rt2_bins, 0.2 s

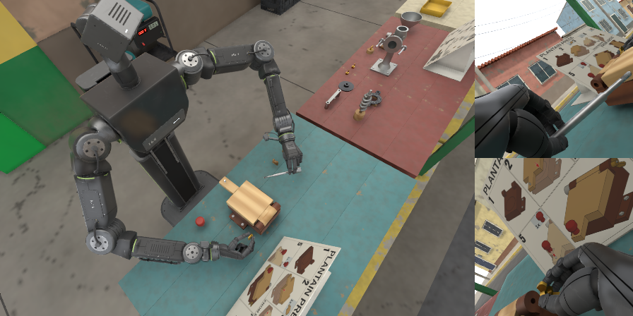R 558 -81 70, 12 99 -2, 96 -12 -26, 7, tips 13 28 105, 20 47 105, 5 48 105, -9 36 47, -18 35 42. L 532 221 83, 44 -41 -80, -64 48 -60, 5, tips 13 -29 104, 19 -46 105, 4 -46 105, -9 -35 47, -18 -35 43. Base. Camera 721 -224 923, -40 37 -84, 77 63 -9

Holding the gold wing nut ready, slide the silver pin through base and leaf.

0 128 128 128 128 128 128 255 128 128 128 128 128 128 128 128 128 128 128 128 128 128 128 132 126 128 131 129 139 255 128 128 128 128 128 128 128 128 128 128 128 128 128 128 128 128 128 128
